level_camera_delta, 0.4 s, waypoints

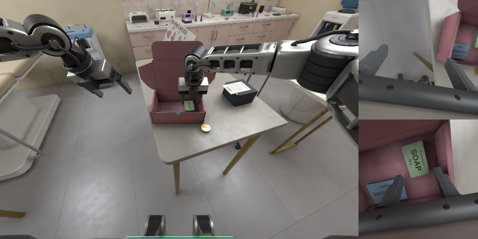R 52 366 431, 0 98 21, 100 0 2, 58. L -237 272 372, 17 93 34, 99 -16 -4, 107. Base. Head 0 49. Camera 434, 0 75 66, 100 0 0

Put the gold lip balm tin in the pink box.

R524446457500507500500 L500500500 B500500500
